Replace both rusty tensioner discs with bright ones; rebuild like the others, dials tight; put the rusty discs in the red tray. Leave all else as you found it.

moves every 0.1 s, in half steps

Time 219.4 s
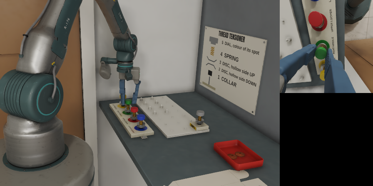C520 R490621544500600500400500505028e460489484

R500498498
hold
hold
R498498502500526498500
R500498506500556498500
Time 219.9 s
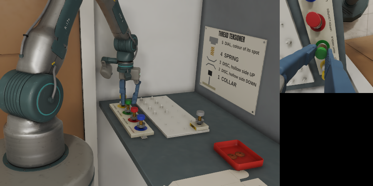C520 R490621545500600500402500518027e460489484

R503498508500584498500
R504498509501600498500
R506498508501608497500
R509498506500610497500
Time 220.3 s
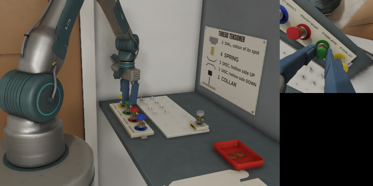C520 R491621547500600500440500580027e461490485

R510498504500610497500
R511498502499608497500
R509498499501610498500
R510498497500610498500
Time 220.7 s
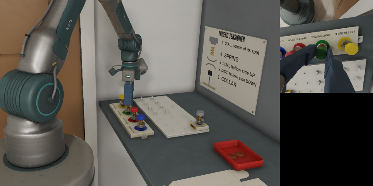C520 R494621547500600501518499598027e462490485

R508498493500610498500
R508498491499610498500
R506498490499610498500
R504498489499610498500
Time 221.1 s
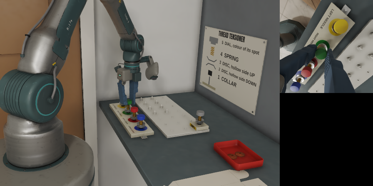C520 R497621546500600501584499555027e463490485

R500498487498610499500
R499498488498606499500
R497498489498590499500
R495498492498570500500
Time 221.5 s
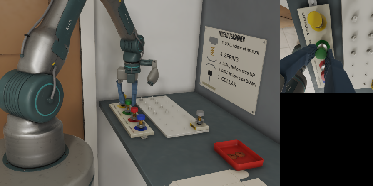C520 R497621543500600501599500486027e463489484

R496498496500540500500
hold
hold
R496498501500500500511
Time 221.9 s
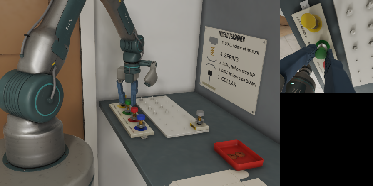C520 R497621543500600500597500474027e463489483

hold
hold
hold
hold
R500496500
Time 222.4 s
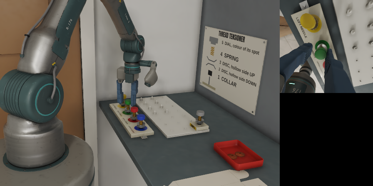C520 R497622543500600500596500474038e463489483

R504496499500490500500
R504496505500448500500
R501496512500404500500
R496496517500384500500
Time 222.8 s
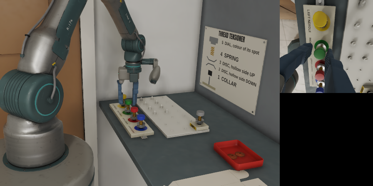C520 R498621545500600500598500521038e464490484

R492498517500380500500
R489498515500380500500
R486498512500380500500
R483498506501380501500
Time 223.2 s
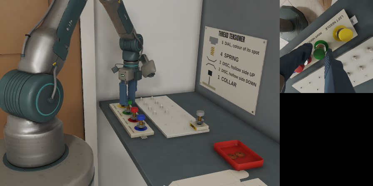C520 R495621548500600500545500589038e463491486

R481498503501380502500
R480496499500380500500
R479496497500380500500
R483498492500380500500
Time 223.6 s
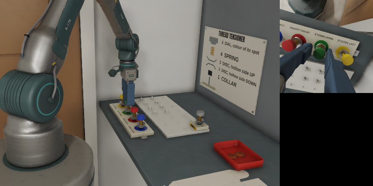C520 R491621548501600500458500591038e461490486

R485498489501380503500
R486498484501380503500
R490498482500380500500
R492498481500380500500
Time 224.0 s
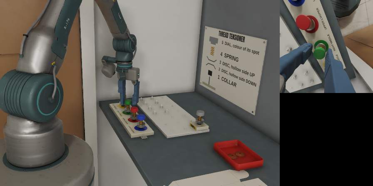C520 R489621545501600500403500524038e460489484

R497496480500380500500
R502498482500380500500
R506498480498380500500
R510498482497380501500
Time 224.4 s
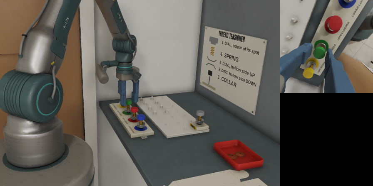C520 R490621541501600500421501439038e459487482

R512498484499380502500
R515498490500380500500
R517496493500380500500
R518498497500380500500
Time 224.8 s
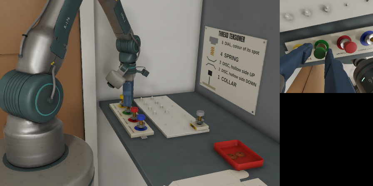C520 R493621540500600500498500400038e461487481

R516498500500380500500
R516498505500380500500
R514496509500388500500
R505498508501430498500
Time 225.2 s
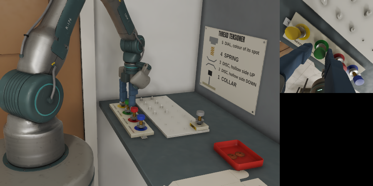C520 R497621541500600500573500431038e463489482

R495498506501474499500
hold
hold
R496496501500502500462
hold
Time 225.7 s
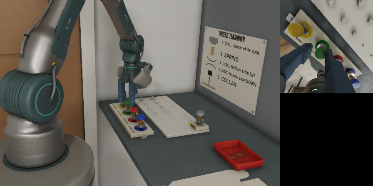C520 R496621541500600500576500435038e463489482

hold
hold
R497496500500506500500
R494496500500530500500
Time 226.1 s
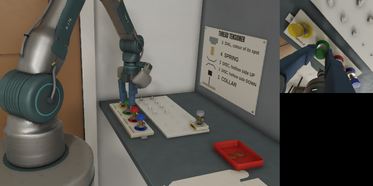C520 R496621541500600500575500434028e463489483

R492496497501560499500
R487498496501590499500
R485498497500610500500
R485498499500618500500
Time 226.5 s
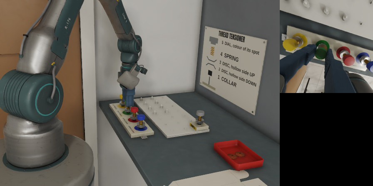C520 R494621540501600500524500403028e462488482

R483498502502620500500
R486498504502620500500
R487498507500620500500
R489498509502618499500
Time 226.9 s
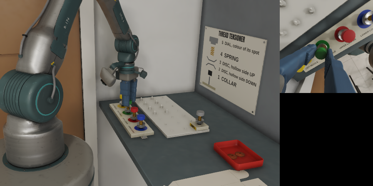C520 R491621541500600499440500420028e461488482

R491498512502618499500
R494498513503620500500
R496498512503618499500
R501498513502618499500
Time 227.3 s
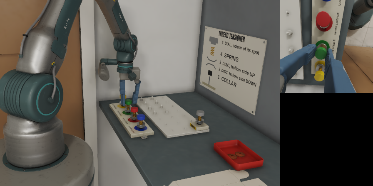C520 R490622544500600499400500495028e460489484

R503498512502618498500
R506498511502618498500
R508498508501618497500
R509496506500618497500
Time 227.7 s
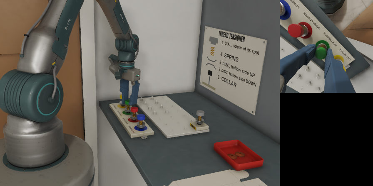C520 R491622547499600500433499574028e461490485

R510496504500618497500
R512496500499618497500
R511496497499618498500
R510496495498618498500
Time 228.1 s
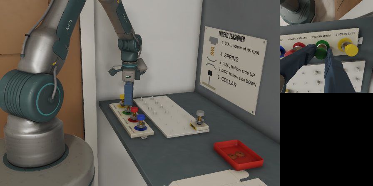C520 R494622548500600501515499599028e462490485

R509496493498618498500
R506496489497618499500
R506496487497618499500
R502496486497618500500
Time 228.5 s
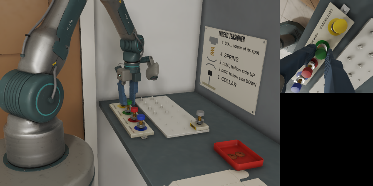C520 R497622546500600501586499552028e463490485

R499496486498614499500
R497496489498600499500
R495496491498578500500
R496496494500544500500
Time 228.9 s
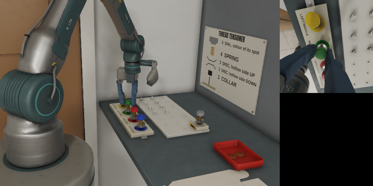C520 R497622543501600500598500481028e463489484

hold
R496496501500502500500
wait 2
R496496501500500500510
hold
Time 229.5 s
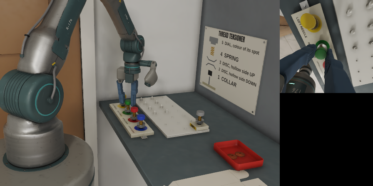C520 R497622543500600500596500474028e463489483

hold
hold
R496496499
R499496498
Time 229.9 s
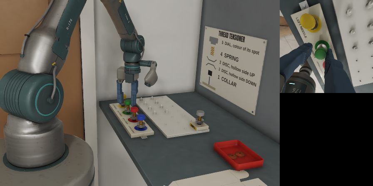C520 R497622543500600500596500473038e463489483

R504496499500490500500
R504496505500448500500
R501498512500404500500
R496498517500384500500
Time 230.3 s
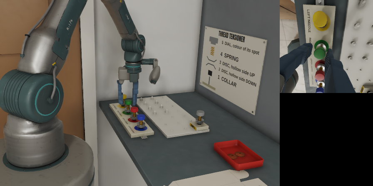C520 R498621545500600500598500521038e464490484

R492498515500380500500
R489498515500380500500
R486498512500380500500
R482498507501380501500
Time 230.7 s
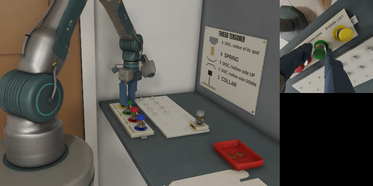C520 R495622548501600500545500589038e463491486

R481496503501380502500
R481496501500380500500
R481498496500380500500
R483498492500380502500
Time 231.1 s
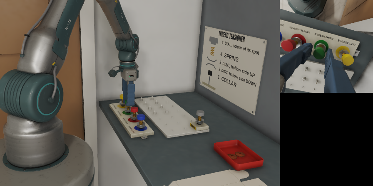C520 R491622548501600500458500591038e461490486

R483498488499380502500
R486498484500380500500
R490498482501380501500
R494498480501380502500
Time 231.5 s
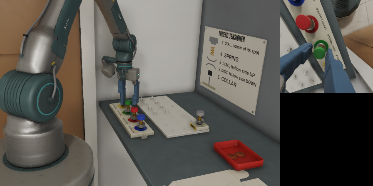C520 R489622545500600500403500524038e460489484

R497498480500380500500
R501496480498380500500
R504498480498380500500
R509498484500380500500
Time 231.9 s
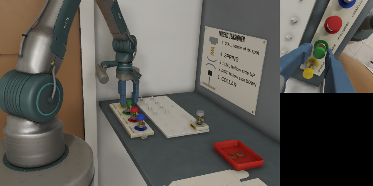C520 R490622541501600500421501439038e460487482

R513498487500380500500
R517498488499380501500
R516498492498380501500
R516498496500380500500
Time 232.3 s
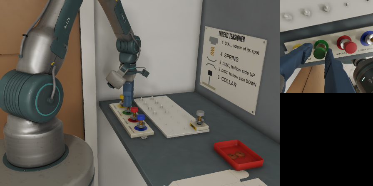C520 R493622539500600500498500400038e461487481

R516496500500380500500
R518496506500380500500
R514498509501388498500
R504500509501430498500
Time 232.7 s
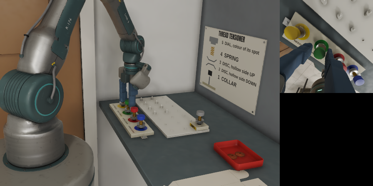C520 R497622541500600500573500431038e463489482

R496498507500474500500
R494496503
hold
hold
R497496500502502499461
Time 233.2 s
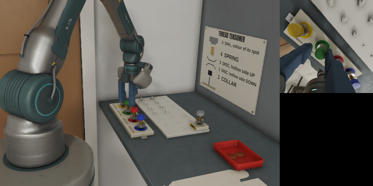C520 R496622542500600500576500435038e463489483

hold
R497496500500500500500
hold
R496496498500516500500
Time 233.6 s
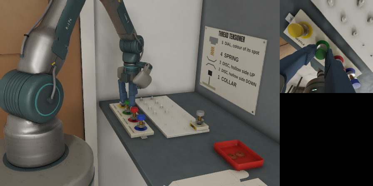C520 R496622542500600500576500435028e463489483

R493496495500546500500
R489496494500576500500
R487496494501600498500
R484496495501614498500
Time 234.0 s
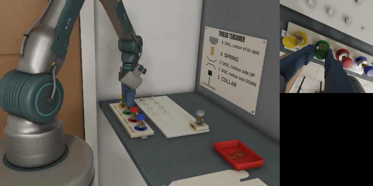C520 R495622541501600500534500406028e462488482

R484496498502618501500
R484496502502618502500
R484496506502618502500
R488496508502618499500
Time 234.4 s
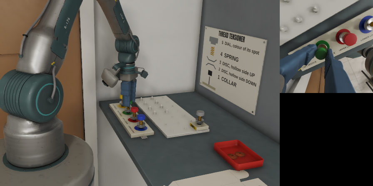C520 R492622541500600499449500414028e461488482

R489496509502618499500
R491496511503618500500
R494496513503618499500
R498496512503618499500
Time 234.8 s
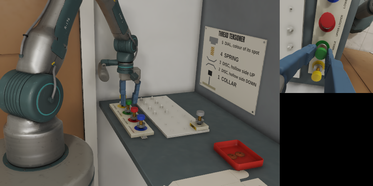C520 R490622543500600499401500485028e460489484

R500496512502618498500
R505496512502618498500
R507496510501618498500
R509496509501618497500
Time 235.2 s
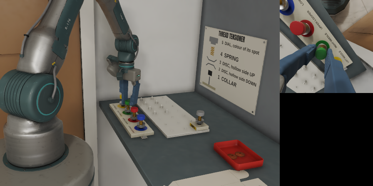C520 R491622546499600500425499566028e461490485

R510496505500618497500
R512496501500618497500
R512496498499618497500
R511496496498618498500
